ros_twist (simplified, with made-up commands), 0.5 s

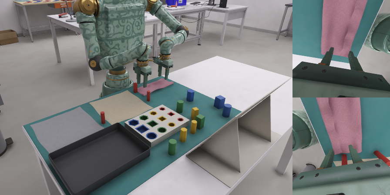R 383 -89 796, -4 0 -100, 100 0 -4, 47. L 385 89 795, -5 0 -100, -100 0 5, 47. Base. Camera 1281 -857 1367, -65 58 -49, 66 75 1

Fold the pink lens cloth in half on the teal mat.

right_twist: {linear: {x: 0.093, y: 0.001, z: -0.019}, angular: {x: 0.00, y: -0.06, z: 0.00}}
right_gripper: {position: 0.047}
left_twist: {linear: {x: 0.093, y: 0.000, z: -0.019}, angular: {x: 0.00, y: -0.06, z: 0.00}}
left_gripper: {position: 0.047}
cmd_vel: {linear: {x: 0.000, y: 0.000}, angular: {z: 0.000}}
